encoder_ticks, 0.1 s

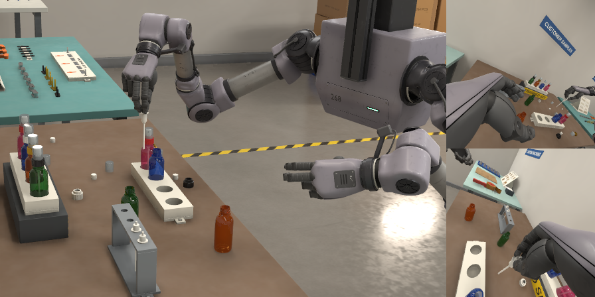R joints 39 41 119 68 -102 2, 521 -332 245, 8 10 -99, 82 55 12, 4, tips 15 36 124, 21 57 126, 5 54 125, -12 43 56, -28 41 51. L joints 25 42 115 100 -71 45, 501 203 251, -26 -90 -34, -96 27 0, 62, tips 15 -9 125, 24 -85 125, 5 -86 125, -11 -40 66, -27 -37 60. Torso joints 388. Base. Camera 1552 1077 787, -64 -69 -35, -74 67 5
2487,2517,3398,2826,887,2069,4,15,36,124,21,57,126,5,54,125,-12,43,56,-28,41,51,2336,2526,3359,3190,1238,2555,62,15,-9,125,24,-85,125,5,-86,125,-11,-40,66,-27,-37,60,388,0,0,2048

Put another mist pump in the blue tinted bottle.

2437,2632,3447,2945,937,2077,0,17,50,119,20,46,121,5,50,123,-12,42,56,-27,40,52,2337,2525,3358,3190,1237,2555,62,15,-9,125,24,-85,125,5,-85,125,-11,-40,66,-27,-37,59,387,0,0,2048
